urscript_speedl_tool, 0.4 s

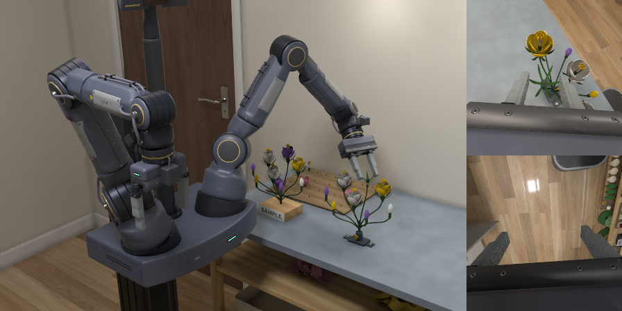R -170 557 1128, 0 100 0, 67 0 74, 110. L 390 752 1741, 22 71 -67, -95 0 -32, 45. Base. Camera 973, -1 36 93, 100 4 0

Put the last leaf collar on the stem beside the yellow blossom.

speedl(in_tool([0.000, 0.000, 0.000, 0.00, 0.00, 0.00]), a=5) # right
rq_move(0) # right
speedl(in_tool([-0.015, -0.001, 0.013, 0.00, 0.00, 0.00]), a=5) # left
rq_move(154) # left
set_base([0.000, 0.000, 0.000])
